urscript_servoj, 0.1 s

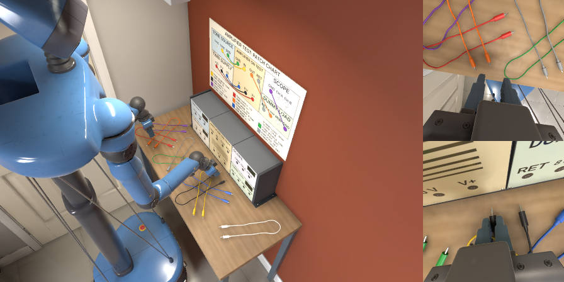R joints -20 1 85 -13 -58 26, 524 -96 34, 50 -2 -87, -3 -100 0, 11. L joints 12 -22 132 2 -102 -12, 315 258 151, 14 0 -99, -1 -100 0, 30. Torso joints 827. Base. Camera 10 -864 1318, 36 57 -74, 85 -53 0
servoj([-0.3563, 0.0091, 1.4836, -0.2247, -1.0127, 0.4587]) # right
rq_move(225) # right
servoj([0.2062, -0.3881, 2.2983, 0.0306, -1.7765, -0.2080]) # left
rq_move(173) # left
set_torso([0.827])
set_base([0.000, 0.000, 0.0000])

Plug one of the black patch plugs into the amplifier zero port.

servoj([-0.3740, -0.0283, 1.6635, -0.2172, -1.1561, 0.4438]) # right
rq_move(254) # right
servoj([0.2065, -0.3894, 2.2995, 0.0305, -1.7760, -0.2084]) # left
